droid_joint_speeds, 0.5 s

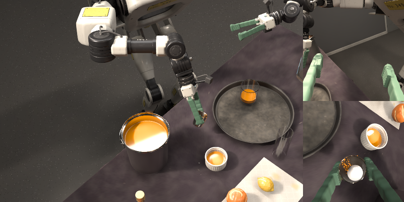R joints 145 23 -100 96 -71 -15 -75, 740 -137 108, 58 6 -82, 70 -56 45, 42. L joints 84 67 -34 118 -48 54 -142, 455 200 204, -20 -96 -19, -86 26 -43, 124. Torso joints 308. Camera 1684 -681 1585, -59 21 -78, 42 91 -7

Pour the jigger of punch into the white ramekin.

[-0.04, 0.22, 0.13, 0.48, 0.01, -0.08, 0.88, 0.71, 0.00, 0.00, 0.00, 0.00, 0.00, 0.00, 0.00, 0.00, -0.001]
